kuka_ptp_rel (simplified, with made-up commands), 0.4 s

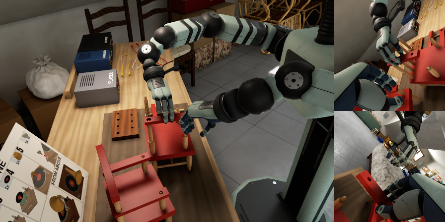R joints 109 8 73 50 33 -58 -103, 576 68 251, -3 29 -96, -7 95 29, 21, tips 14 26 105, 19 61 107, 1 59 108, -9 34 56. L joints 137 58 63 108 44 -18 -71, 520 188 285, 15 -15 -98, -70 68 -21, 20, tips 13 -23 105, 18 -56 106, 4 -56 105, -10 -56 102. Torso joints 708. Base. Camera 663 665 714, -11 -80 -59, -98 18 -6

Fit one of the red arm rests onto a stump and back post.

R: PTP_REL {A1 -3.62, A2 1.02, A3 -0.65, A4 2.31, A5 -2.36, A6 3.16, A7 -1.06}
R: GRIP(5.7)
L: GRIP(20.3)
